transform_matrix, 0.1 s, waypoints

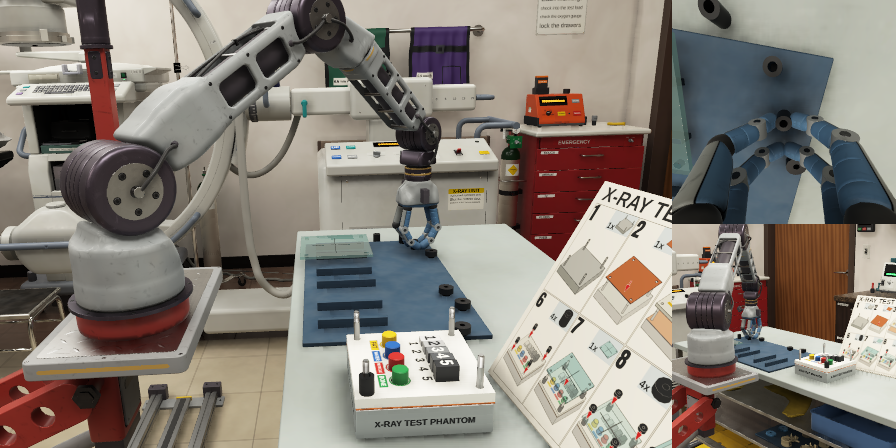R 793 417 30, 0 0 -100, 99 17 0, 11, tips 18 -14 146, 18 14 146, -18 6 143, -18 -6 143. Base. Camera 540 -774 405, 5 96 -26, 100 -6 -3
matrix: -0.167 0.986 0.000 0.793 0.986 0.167 0.000 0.417 0.000 0.000 -1.000 0.030; gripper: 0.011; thumb: 0.018 -0.014 0.146; index: 0.018 0.014 0.146; middle: -0.018 0.006 0.143; ring: -0.018 -0.006 0.143
base: 0.000 0.000 0.000

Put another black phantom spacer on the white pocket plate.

matrix: -0.158 0.987 -0.003 0.787 0.987 0.158 0.001 0.352 0.002 -0.003 -1.000 0.067; gripper: 0.000; thumb: 0.018 -0.003 0.142; index: 0.018 -0.003 0.139; middle: -0.018 -0.003 0.139; ring: -0.018 0.003 0.139
base: 0.000 -0.001 0.000
